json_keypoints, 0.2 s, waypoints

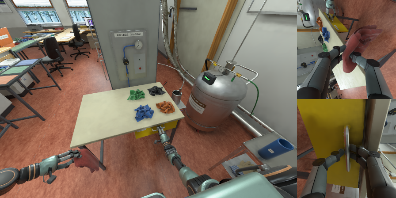R 583 -235 709, 98 3 -17, 17 1 99, 10, tips 0 -14 146, 12 13 147, -12 13 147. L 429 303 901, 40 -69 -60, -30 52 -80, 2, tips 0 12 146, 12 -7 149, -12 -7 148. Base. Head -15 42. Camera 133 -20 1508, 72 -19 -67, -26 -97 0
{"right": {"points": [465.1, -238.7, 729.3, 580.8, -235.4, 694.2, 585.9, -235.1, 723.3], "thumb": [0.0, -13.7, 145.6], "index": [11.5, 13.1, 146.7], "middle": [-11.5, 12.9, 146.6]}, "left": {"points": [381.1, 385.8, 973.7, 425.6, 308.6, 892.6, 432.1, 297.3, 909.8], "thumb": [0.0, 11.8, 145.5], "index": [11.5, -6.5, 148.5], "middle": [-11.5, -7.2, 147.6]}, "base": [0.0, 0.0, 0.000], "head": [-0.261, 0.734]}

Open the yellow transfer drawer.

{"right": {"points": [465.1, -238.7, 729.3, 581.6, -235.3, 698.5, 585.1, -235.1, 718.9], "thumb": [0.0, -8.7, 145.6], "index": [11.5, 8.1, 146.7], "middle": [-11.5, 7.9, 146.6]}, "left": {"points": [381.2, 385.7, 973.8, 425.9, 308.1, 893.3, 432.0, 297.7, 909.2], "thumb": [0.0, -14.0, 131.0], "index": [11.5, 17.2, 136.0], "middle": [-11.5, 13.6, 136.1]}, "base": [-0.1, 0.0, 0.000]}
